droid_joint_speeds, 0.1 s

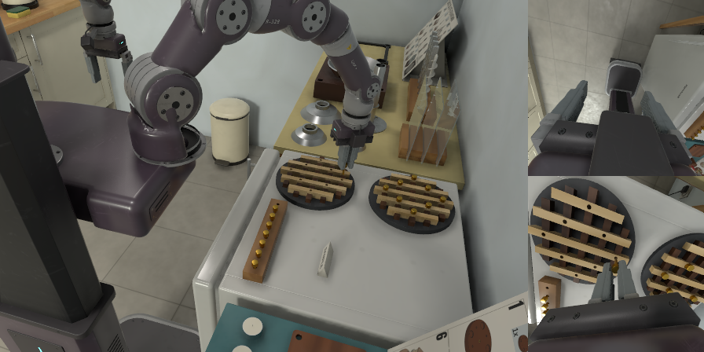R joints 43 41 44 55 1 40 108, 402 -504 90, 0 1 -100, 48 -88 -1, 12. L joints -7 20 10 120 0 29 7, 388 146 231, 0 0 -100, 0 -100 0, 94. Torso joints 832. Base. Camera -475 -504 704, 76 19 -62, 27 -96 3

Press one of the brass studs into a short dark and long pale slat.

[0.00, 0.05, -0.04, -0.05, 0.00, 0.03, 0.00, 1.00, 0.00, 0.00, 0.00, 0.00, 0.00, 0.00, 0.00, 0.00, 0.000, 0.000, 0.000, 0.00]
